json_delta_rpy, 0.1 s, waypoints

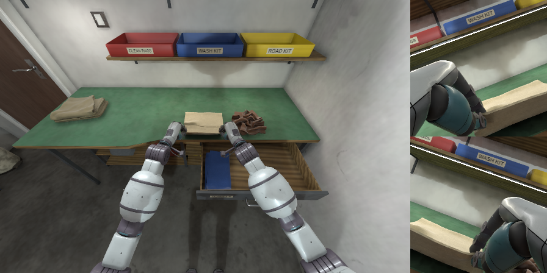R 742 -103 871, 61 28 -74, 77 0 64, 0, tips 20 47 153, 30 64 155, 4 62 154. L 742 126 869, 61 -27 -75, -78 0 -63, 0, tips 22 -50 154, 28 -67 155, 6 -65 155. Base. Head 0 49. Camera 182 -1 1464, 66 0 -75, 0 -100 0

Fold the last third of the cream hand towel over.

{"right": {"position": {"x": 18.2, "y": -0.2, "z": 20.7}, "rotation": {"roll": 0.0, "pitch": 7.8, "yaw": 0.0}, "thumb": {"thumb_x": 5.5, "thumb_y": 34.0, "thumb_z": -15.3}, "index": {"index_x": -2.0, "index_y": -22.2, "index_z": -10.1}, "middle": {"middle_x": 2.9, "middle_y": -10.9, "middle_z": -6.0}}, "left": {"position": {"x": 18.8, "y": 1.5, "z": 21.5}, "rotation": {"roll": 0.0, "pitch": 7.8, "yaw": 0.1}, "thumb": {"thumb_x": 4.4, "thumb_y": -35.6, "thumb_z": -17.2}, "index": {"index_x": 1.0, "index_y": 24.4, "index_z": -11.5}, "middle": {"middle_x": 1.0, "middle_y": 11.8, "middle_z": -6.2}}, "base": {"forward": 0.5, "left": 0.0, "turn_left": 0.0}, "head": {"pan": 0.5, "tilt": -0.2}}
